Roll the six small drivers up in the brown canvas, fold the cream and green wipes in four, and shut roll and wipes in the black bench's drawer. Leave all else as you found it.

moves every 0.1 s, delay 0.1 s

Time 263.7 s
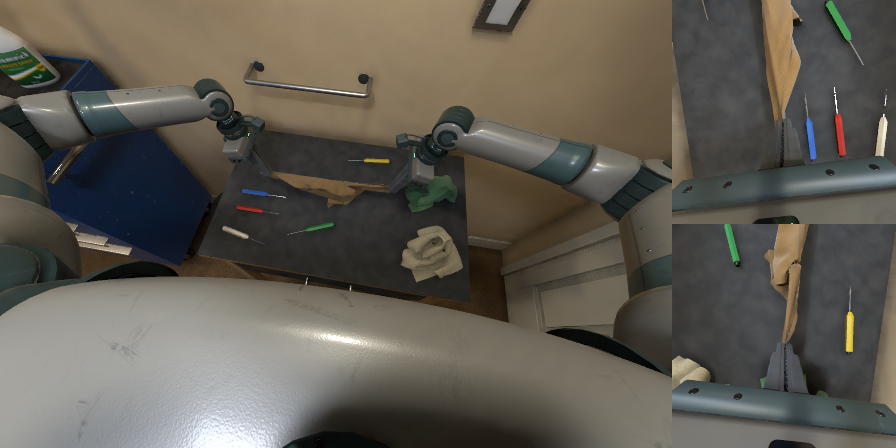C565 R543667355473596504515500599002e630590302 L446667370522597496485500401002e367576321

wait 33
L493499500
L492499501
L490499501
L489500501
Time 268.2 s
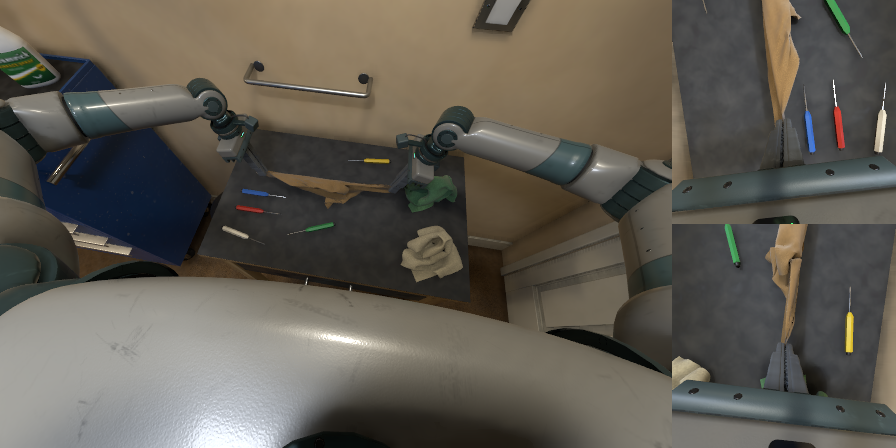C565 R543667355473596504515500599002e630590302 L441667370522597496485500401002e364576319

L490499501
L489499501
L489499501
L488499501
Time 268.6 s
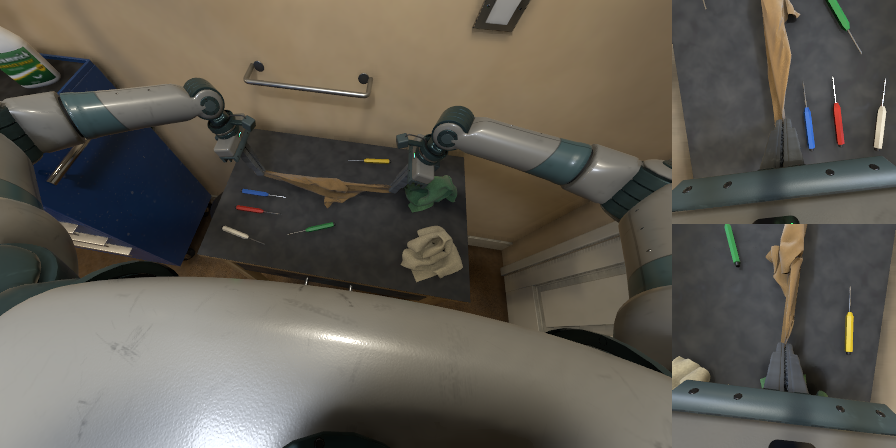C565 R543667355473596504515500599002e630590302 L440667371522597496485500401002e364575319

L490499501
L490499501
L489500501
L489500501
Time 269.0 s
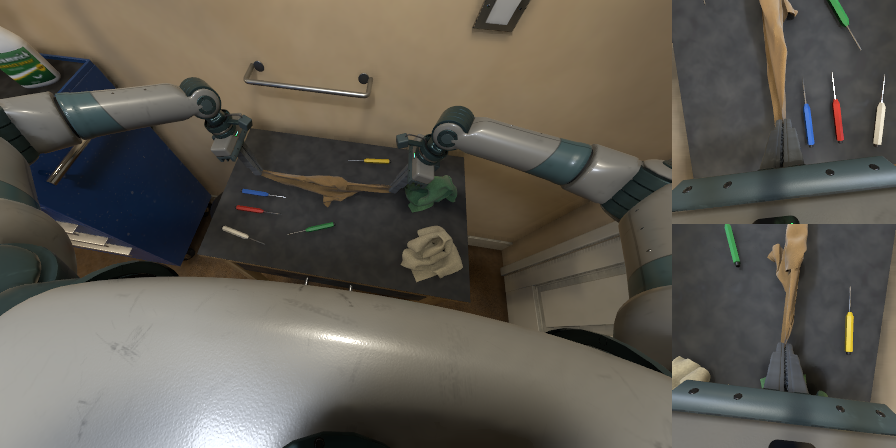C565 R543667355473596504515500599002e630590302 L438667371522597496485500401002e363575318

L488500501
L488499501
L488499501
L487499501
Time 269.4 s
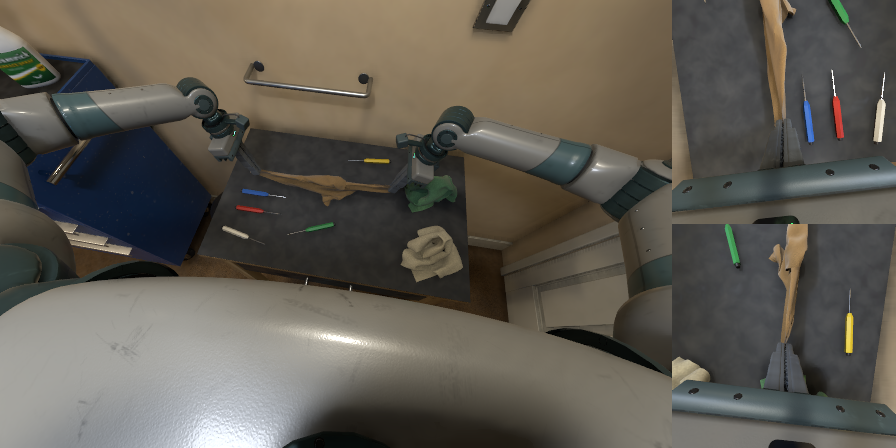C565 R542667355472596504515500599002e630590302 L436667371523597496485500401002e362575317

L487500501
L487500501
hold
hold
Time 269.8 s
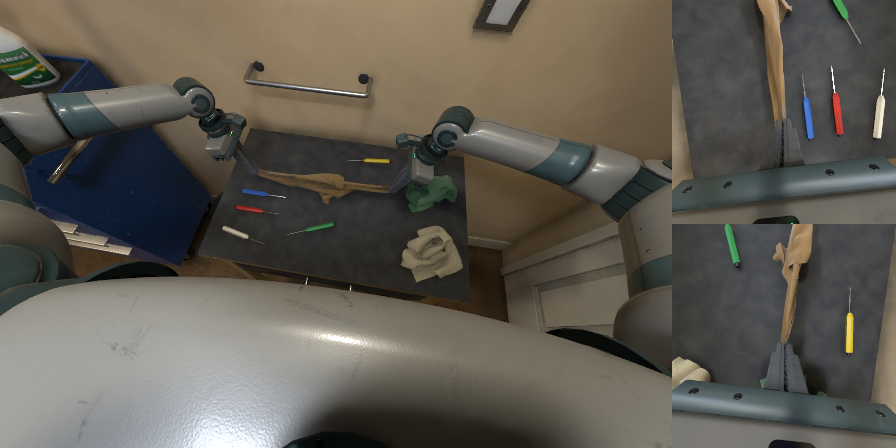C565 R543667355472596504515500599002e630590302 L434667372523597496485500401002e362575316

hold
hold
R508500498500501497505 L496499499500499503505
L502498498
R507500498500500498500 L510496497
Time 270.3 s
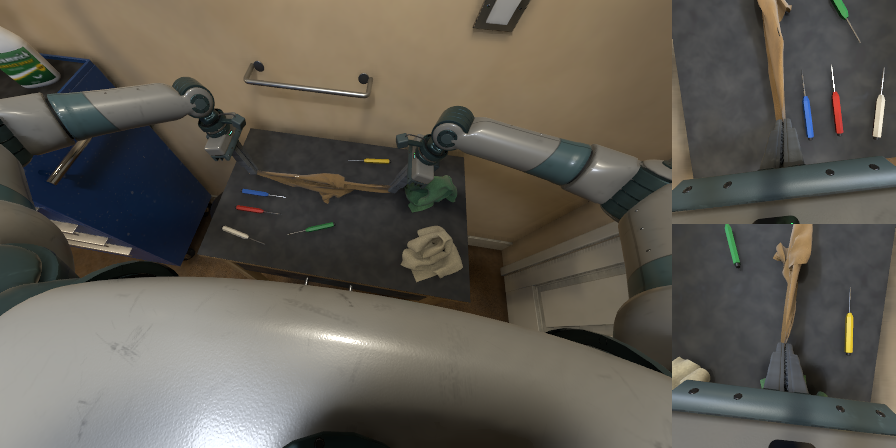C565 R543667355473596504515500599002e630590302 L434667372523597496485500401002e361575316

L517495497501500502500
L521495496
R503499499 L523494496
R502495499 L523492495
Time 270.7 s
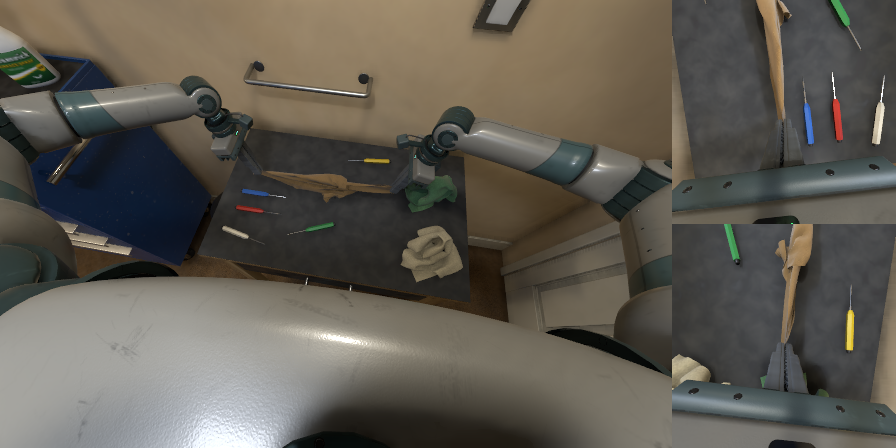C565 R544667355474596504515500599002e630590302 L440666371521598497485500401002e364576319

R501490498 L523490495
R501484497e502490503 L521486495e509496511
R500479496 L519483494
R500476496 L515480494
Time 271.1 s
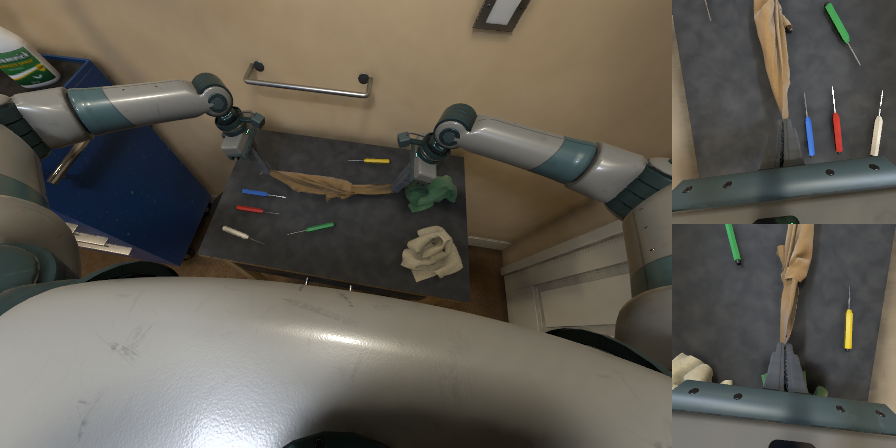C565 R544664354474597504515499599002e631587302 L447663369520598497485500401002e367575322

R500476496 L513478494
R500476496 L512477494
R500476496 L512476494
R500476496 L512476494
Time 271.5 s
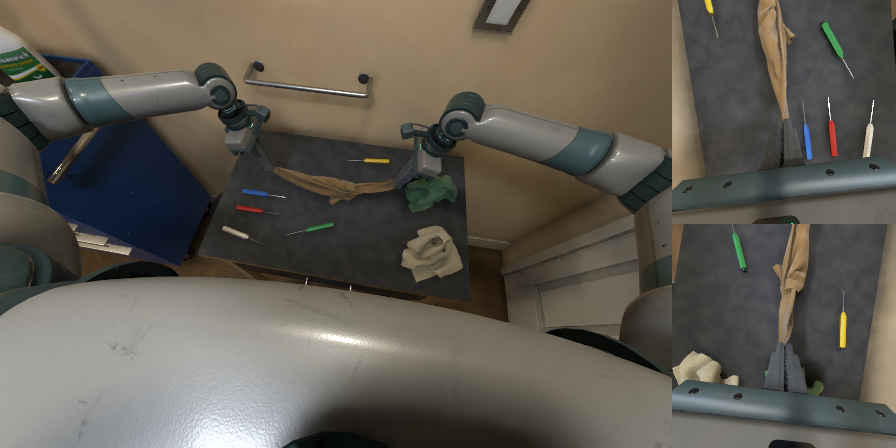C565 R544657353474597505515499599002e632584303 L451657368520598497485500401002e367573324

R500476496 L511477494
R500479497 L509481495
R500484497 L507485496
L504491497
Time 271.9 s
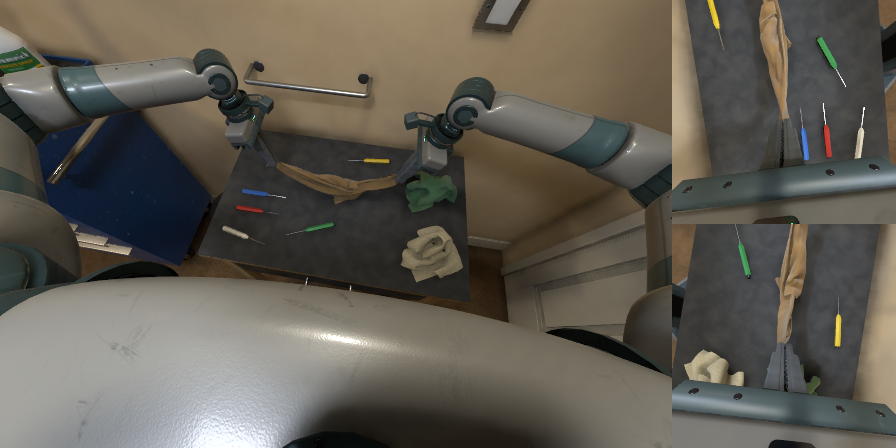C565 R544649352474597505515499599002e633580304 L455649366520598497485500401002e368570325

hold
R500498499
hold
hold
R500504500 L501505500500500501500
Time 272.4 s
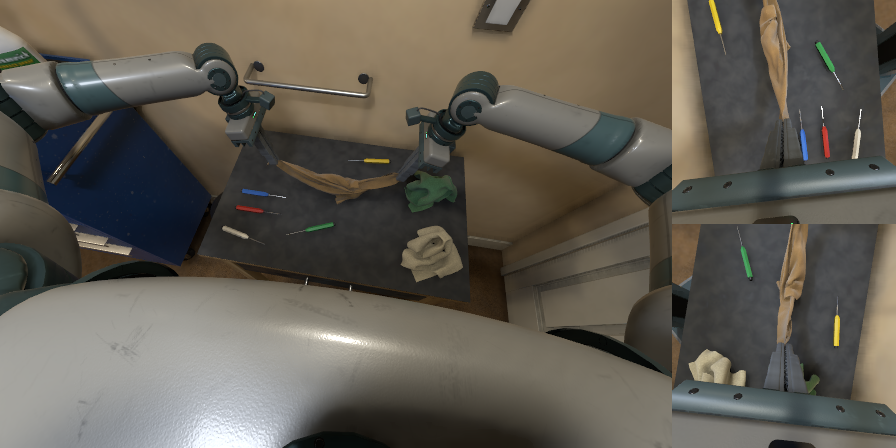C565 R544647352474597504515500599002e633580304 L455647366520598497485500401002e368570325

R500510502 L503512502500500502500
R500518504 L505521504501500504500
R500523507 L507527506501501506500
R501526508 L507530506502501507500
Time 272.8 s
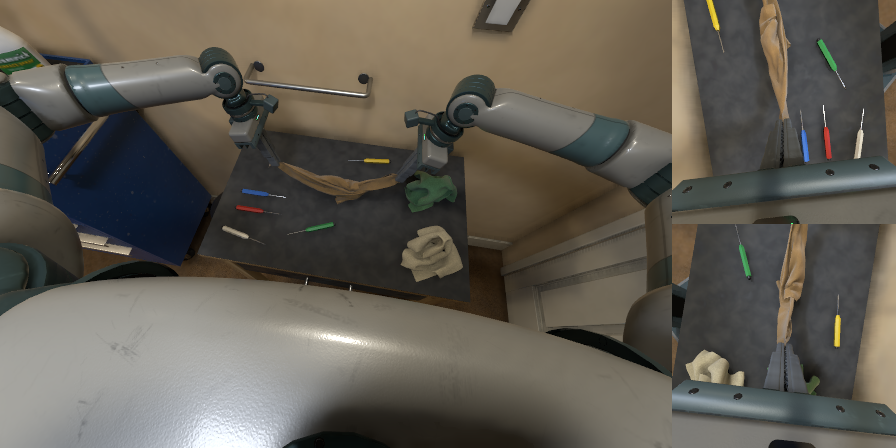C565 R544651353474597504515500599002e632582304 L456652367518598497485500401002e372573328

R501527508 L507531507502501507500e524512516
R501526508 L507532506502500507500
R500527507500500500500 L508532507502501507500
R500527508e491510503 L507532507502501507500
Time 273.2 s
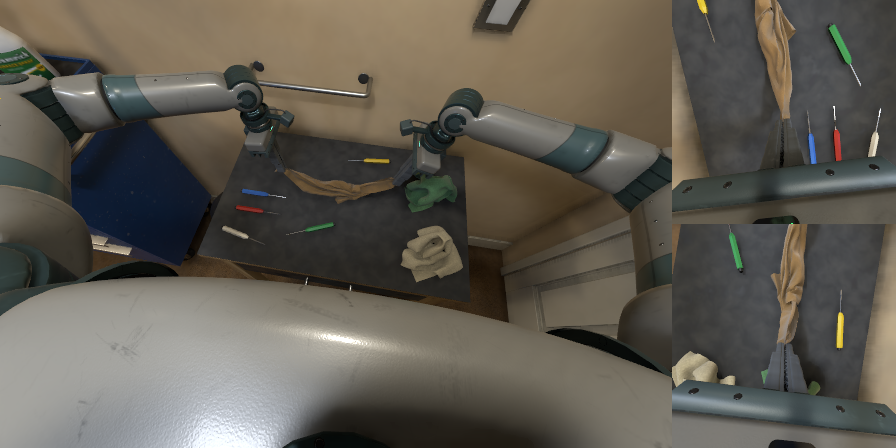C565 R544661356474597504515500599002e629587304 L459663370509600498484500401002e380577333

R501526508 L507531507502501507500
R501522506 L506526505501500506500
R500516504 L505519503501500505515
R500509502 L503511501
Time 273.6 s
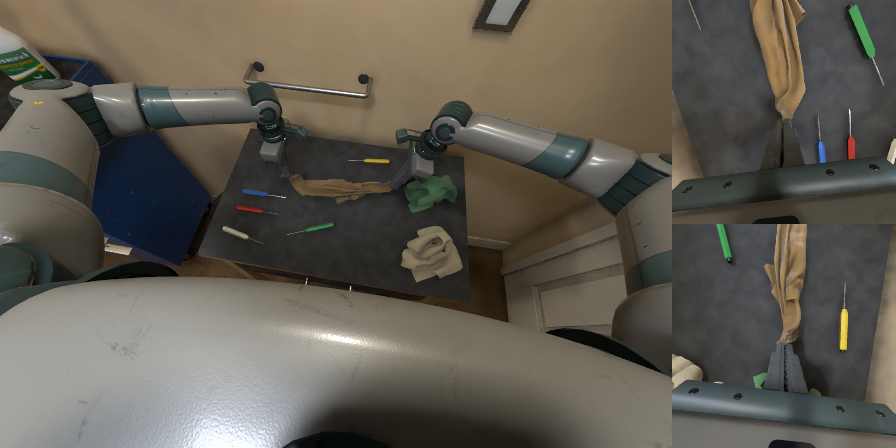C565 R544669359474597503515500599002e627590304 L461673372503600499483500401002e386581335

L501504500
hold
L500499500500500500517
hold
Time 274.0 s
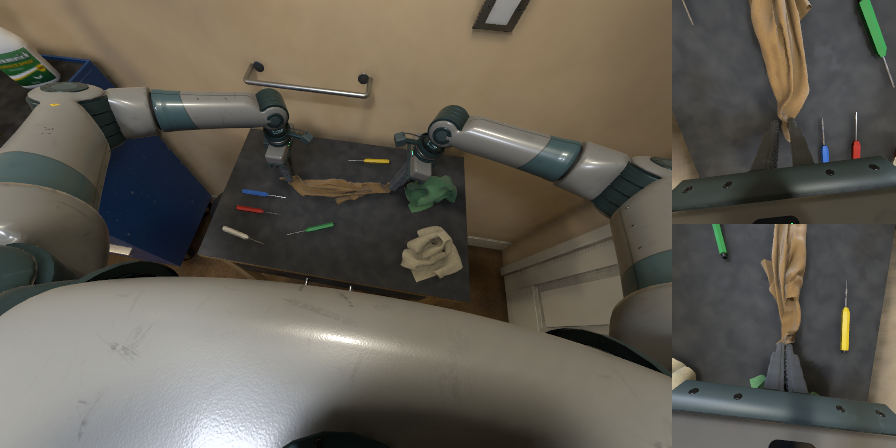C565 R544671360474597504515500599002e627591304 L461676372500600500483500401017e388583336

L500497499
L498489499
L495480500
L493473500
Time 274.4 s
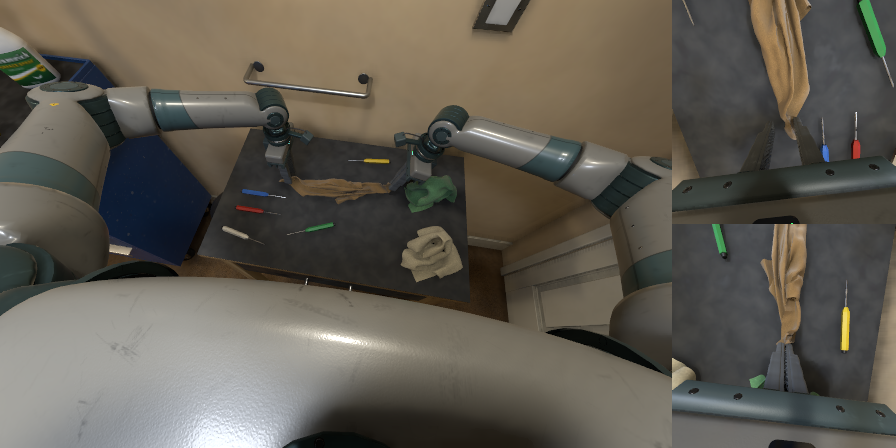C565 R544671360474597504515500599002e627591304 L461675372500600500483500401034e388582336

L494472498
L502479491500498500500
L512488481500494500500
L524496468500491500500
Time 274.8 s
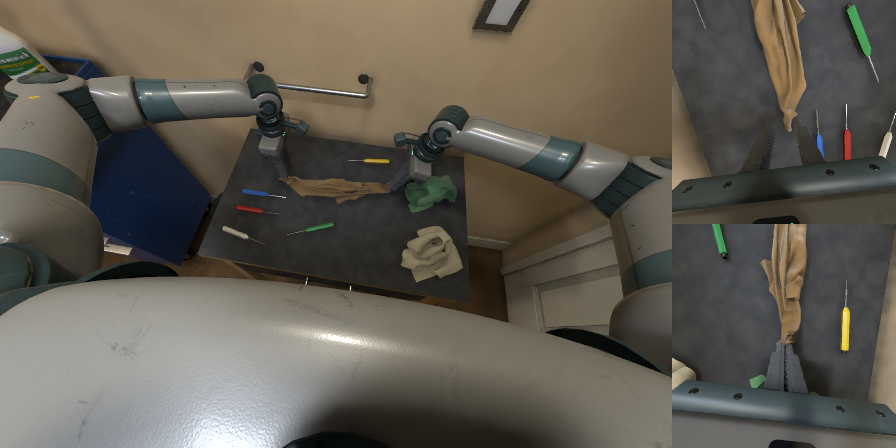C565 R544671360474597504515500599002e627591304 L460666372500600500484500401034e385578336

L532499458500488500500
L536499452500487500500e519511508
L538499450500486500500
L538499450500485500500
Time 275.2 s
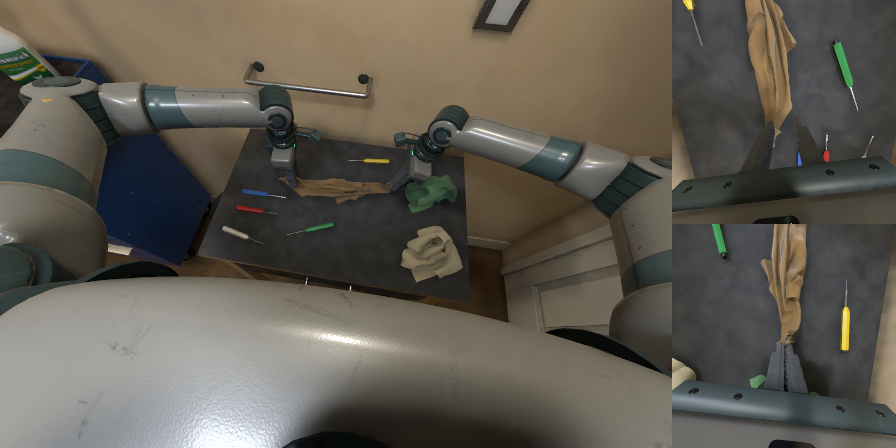C565 R544671360474597504515500599002e627591304 L470666358500600500498500400034e390582338

L538499450500485500500
L538499449499485500500
L537500451499486500500
L531506457499488500500
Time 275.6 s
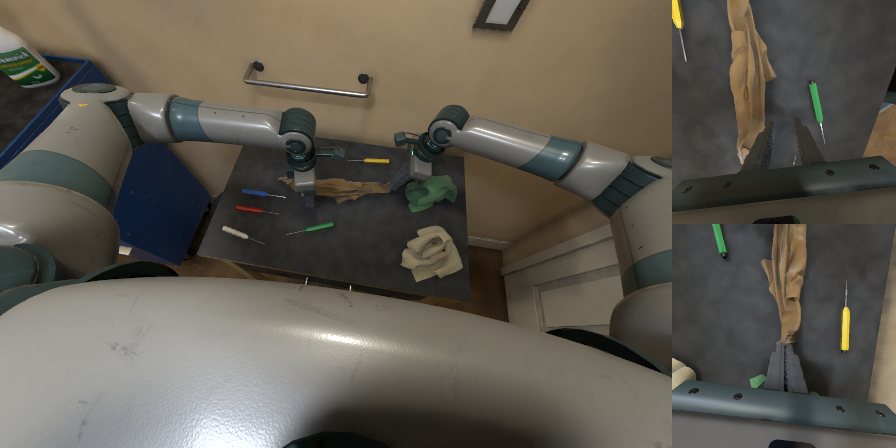C565 R544671360474597504515500599002e627591304 L482665343500600501514501401034e398587340

L523513466500491500500
L513520477
L506524485
L502526491
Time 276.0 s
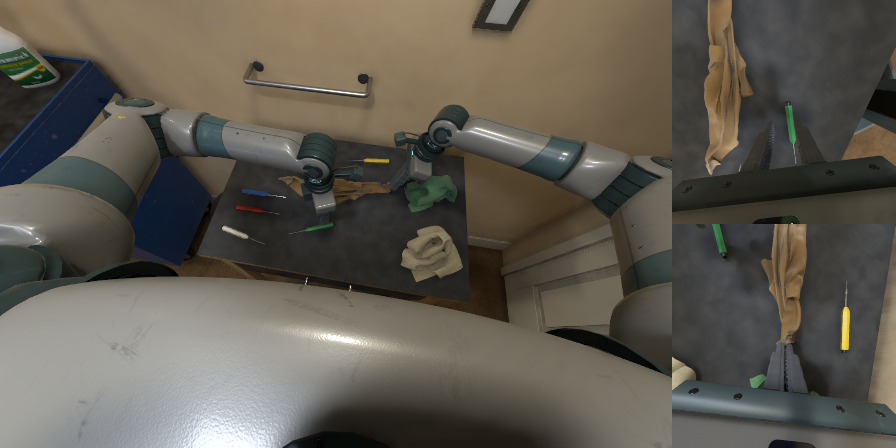C565 R544671360474597504515500599002e626591305 L490669331500600500525500403034e407594341

L500526494
L499522496
L499516496
L499509497
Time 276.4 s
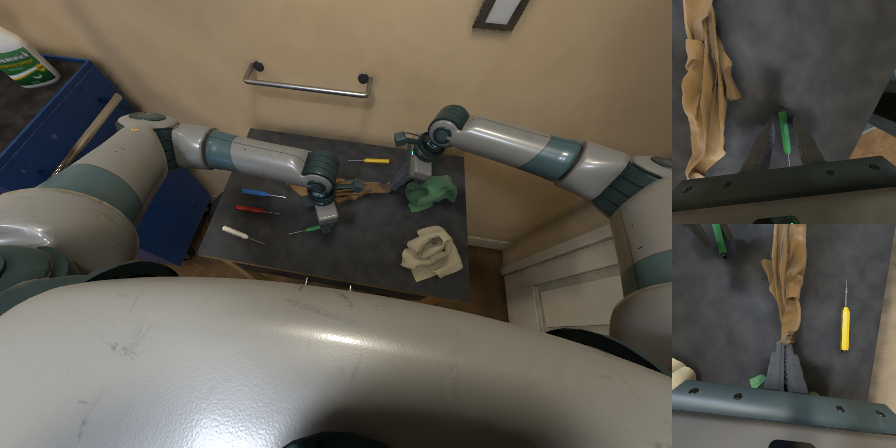C565 R544671360474597504515500599002e627591305 L491678329500600500525500403034e408600338

hold
hold
L500500500500500499495
hold
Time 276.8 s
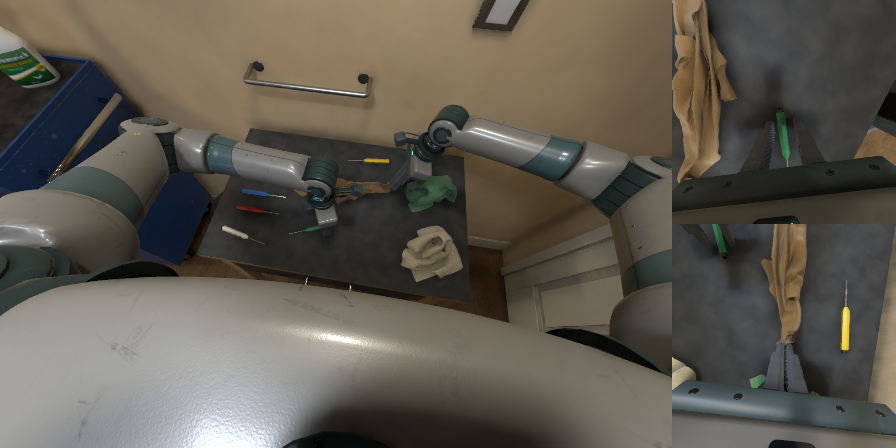C565 R544671360474597504515500599002e627591305 L491680328500600500525500403033e407601337

L500499500500500500495
hold
L500499499500500500495
hold
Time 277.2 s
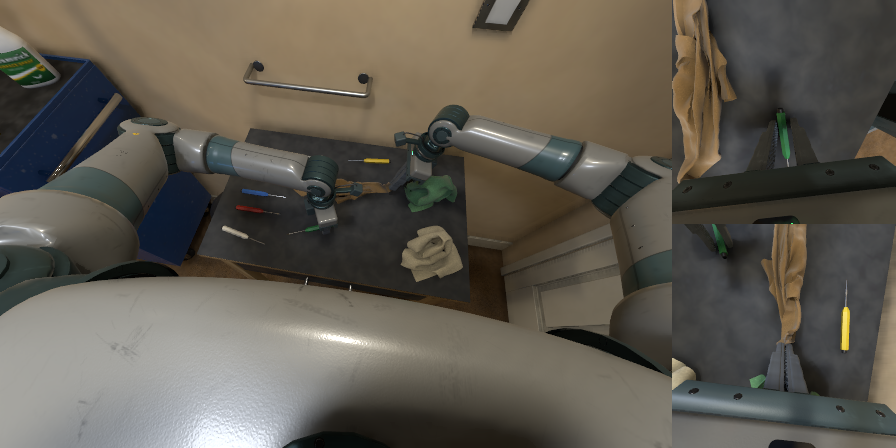C565 R544671360474597504515500599002e627591305 L491680329500600500525500403024e407601337

L499499499500500500495
L499499499
L499499499500500500495
hold
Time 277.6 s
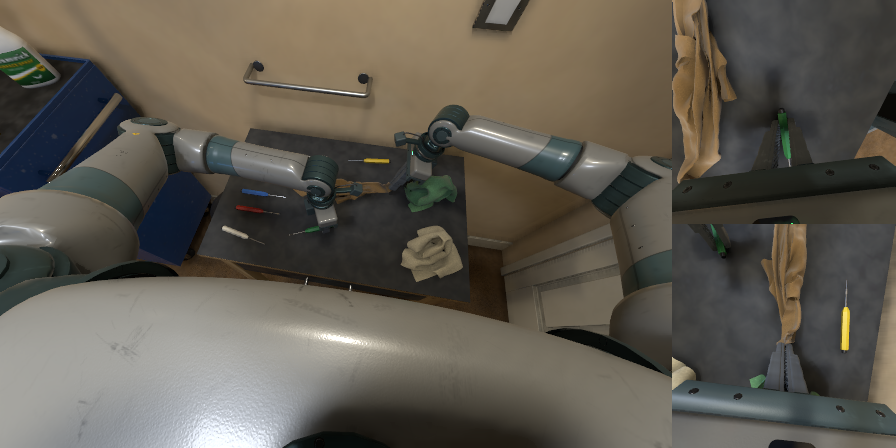C565 R544671360474597504515500599002e627591305 L491680328500600500525500403015e407601337

hold
hold
hold
hold
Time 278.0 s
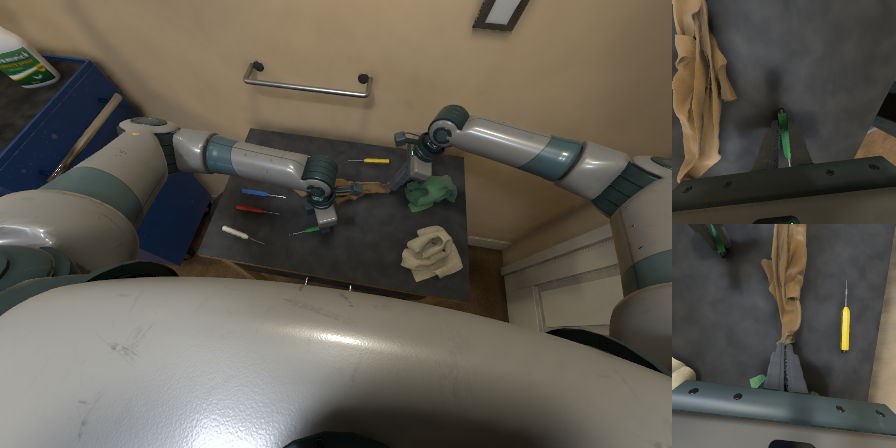C565 R544671360474597504515500599002e627591305 L491680328500600500525500403015e407601337

hold
hold
hold
hold
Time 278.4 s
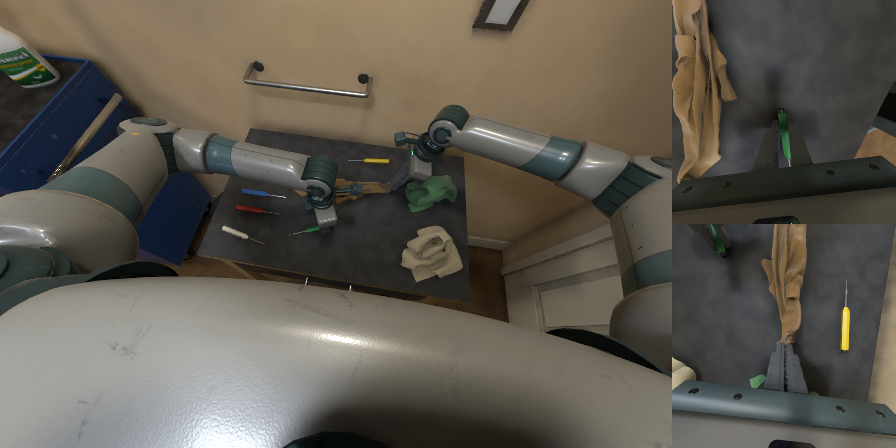C565 R544671360474597504515500599002e627591305 L491680328500600500525500403015e407601337

hold
hold
hold
hold
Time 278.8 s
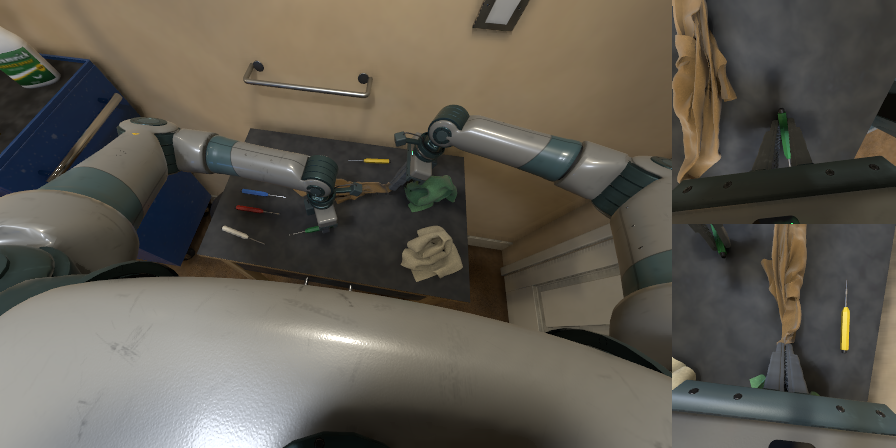C565 R544671360474597504515500599002e627591305 L491680328500600500525500403015e407601337

hold
hold
hold
hold
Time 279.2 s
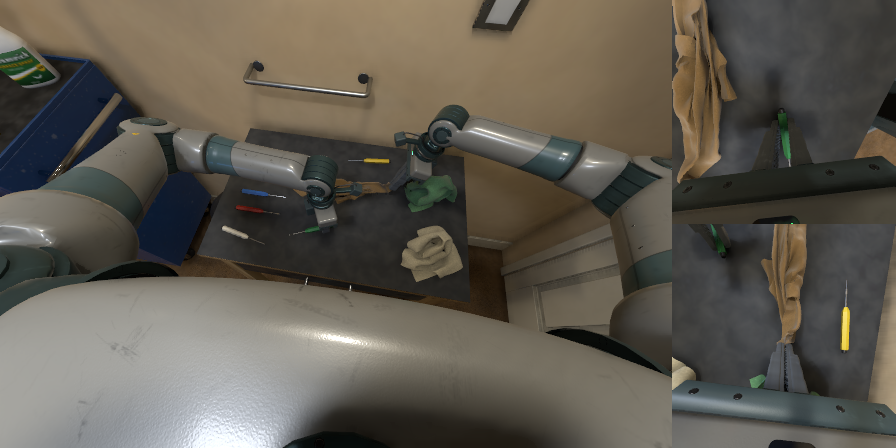C565 R544671360474597504515500599002e627591305 L491680328500600500525500403015e407601337

hold
hold
hold
hold
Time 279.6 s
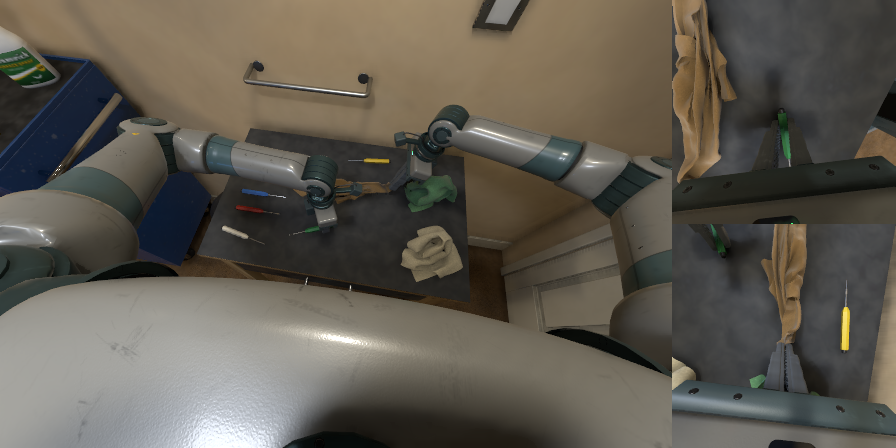C565 R544671360474597504515500599002e627591305 L491680328500600500525500403015e407601337

hold
hold
hold
hold
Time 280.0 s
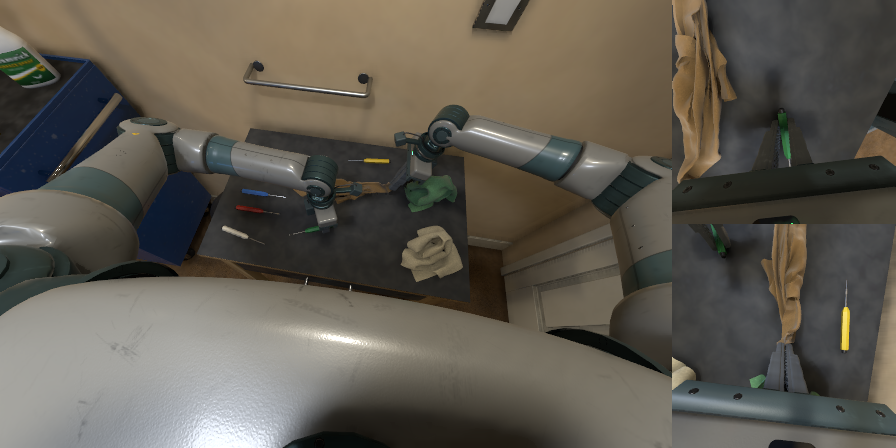C565 R544671360474597504515500599002e627591305 L491680328500600500525500403015e407601337

hold
hold
hold
hold
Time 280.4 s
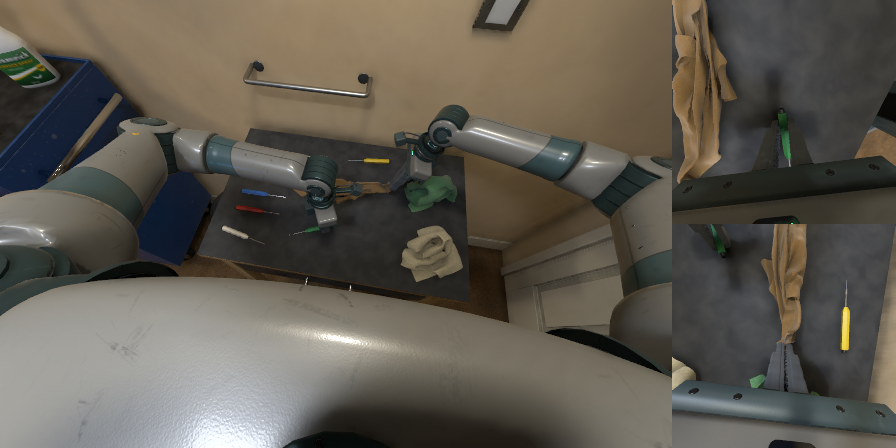C565 R544671360474597504515500599002e627591305 L491680328500600500525500403015e407601337

hold
hold
hold
hold
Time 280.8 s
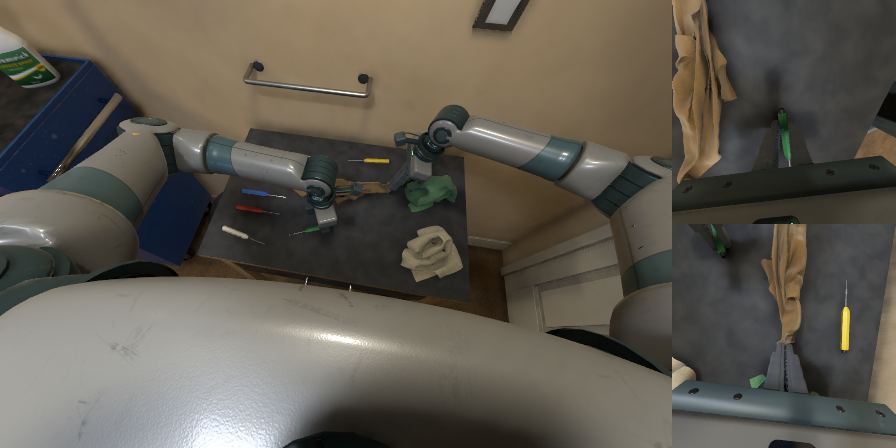C565 R544671360474597504515500599002e627591305 L491680328500600500525500403015e407601337

hold
hold
hold
hold
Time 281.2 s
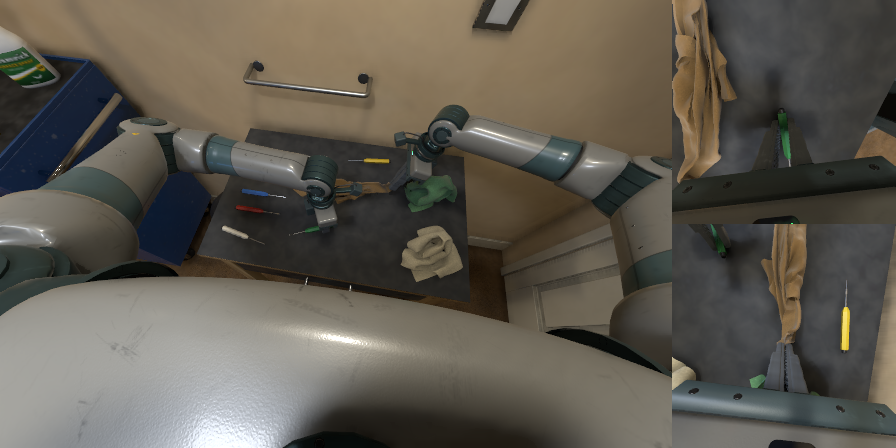C565 R544671360474597504515500599002e627591305 L491680328500600500525500403015e407601337

L499490499
L497480500
L494467502e494480508
L489460505500501500500e490474509
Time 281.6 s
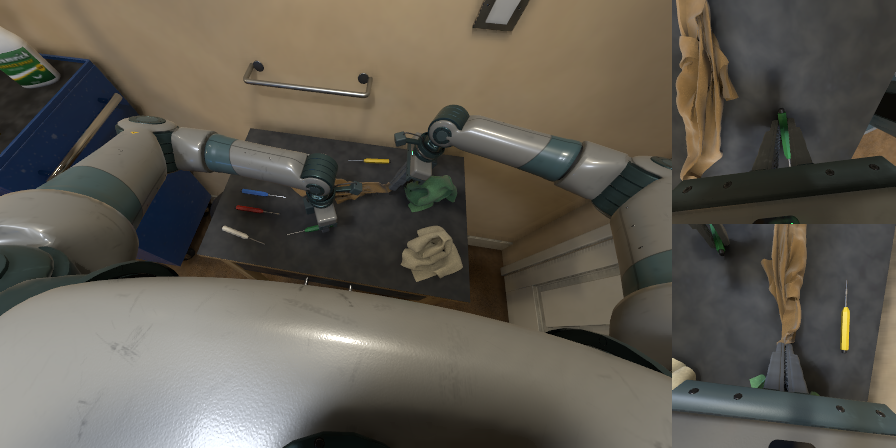C565 R544671360474597504515500599002e627591304 L491678329500600500525500403015e407600338

L481465517500504500500e481469507
L472476530500507500500
L466487542500509500500
L462494548500510500500
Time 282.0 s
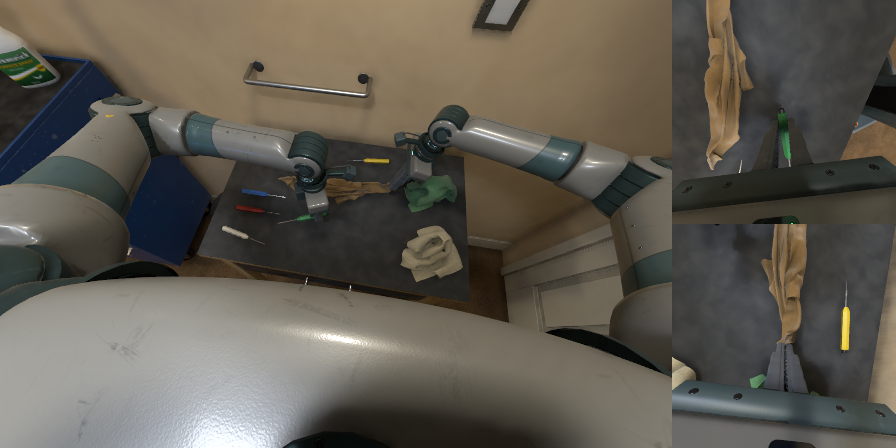C565 R544671360474597504515500599002e626591305 L484666335500600500520500402015e397588340

L461498550500511501500
L461499550501511501500
L462499550501512500500
L462498550501512500500
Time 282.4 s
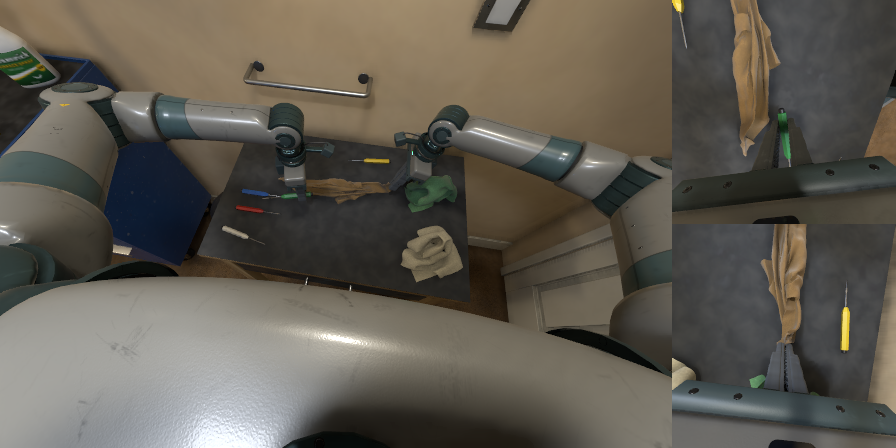C565 R544671360474597504515500599002e627591304 L473666350500600499509499400015e390583337

L462498551501511500500
L461499550501511500500
L462499550501511500500
L463500548501511500500
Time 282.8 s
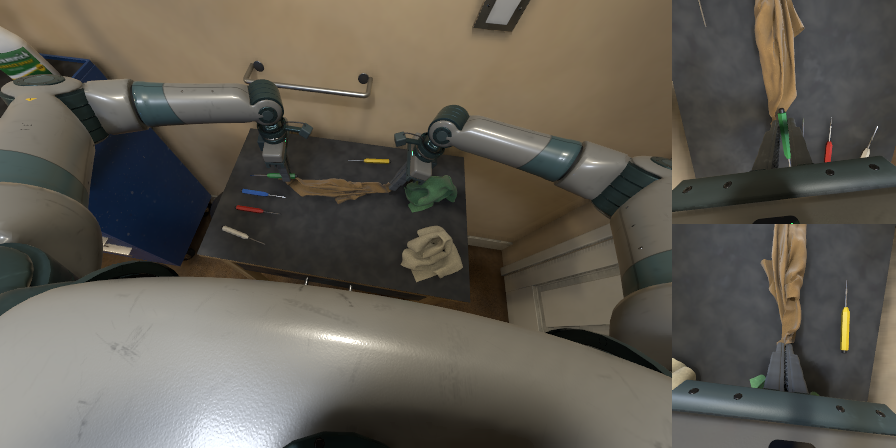C565 R544671360474597504515500599002e627591304 L458665370500600500494500400015e382577335

L470506541501509500500
L477513532501506501500
L486520522501504501500e508505504
L492523515
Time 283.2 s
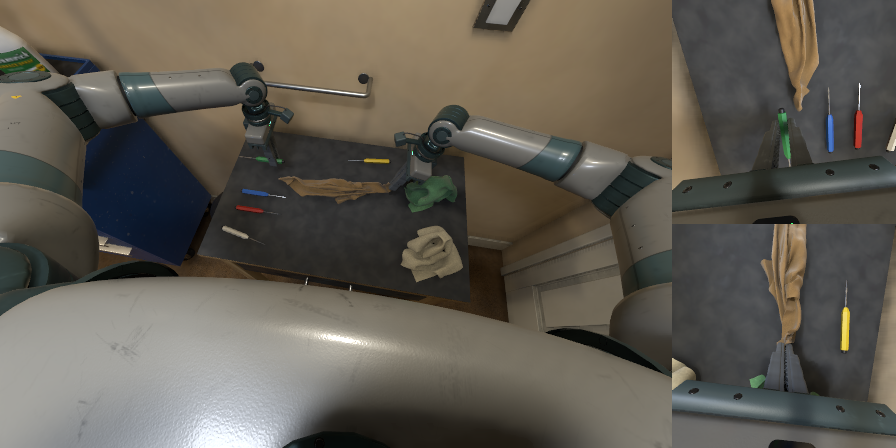C565 R544671360474597504515500599002e627591304 L449667382500600499485500401015e382577334

L495525511
L497524509501500500500
L497521506
L498515505501500500509
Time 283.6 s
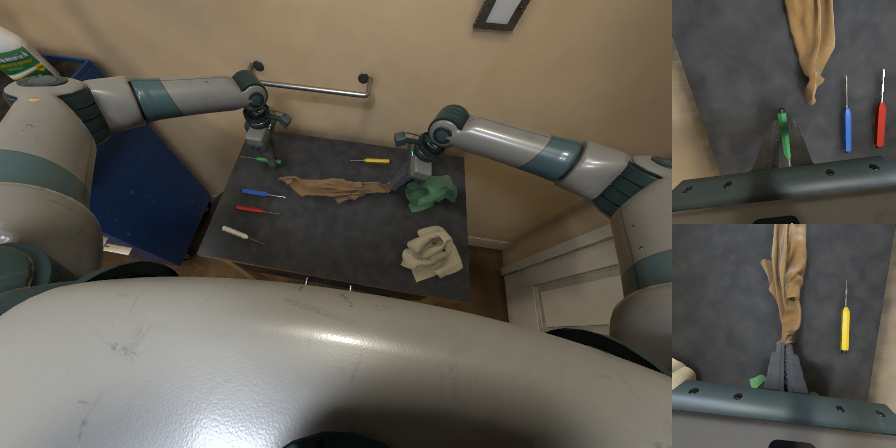C565 R544671360474597504515500599002e627591304 L446676387500600500483500401015e385580335

L499509502
L500504501500500500515
L501500500500500500513
L501497499
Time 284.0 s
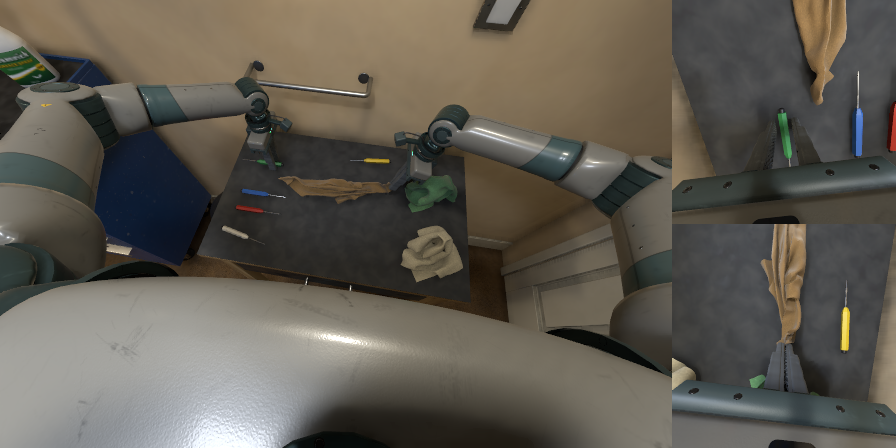C565 R544671360474597504515500599002e627591304 L446680389500600500483500401030e386582335

L500489498
L500479497
L504468493
L510462487500500500504
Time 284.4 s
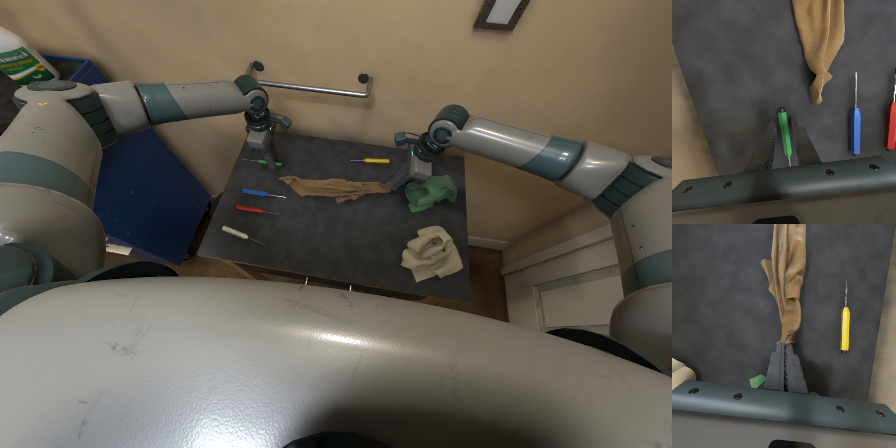C565 R544671360474597504515500599002e627591304 L446677388500600500483500401028e385581335

L522468476
L533478465e505493505
L541488457
L545491454
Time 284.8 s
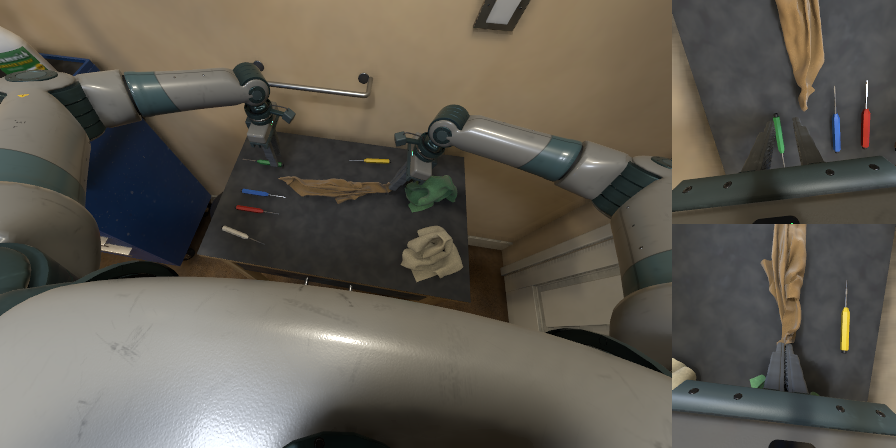C565 R544671360474597504515500599002e627591304 L454667380500600501483501401032e384577336

L545492453
L545492453499500500503
L545492453
L544492455
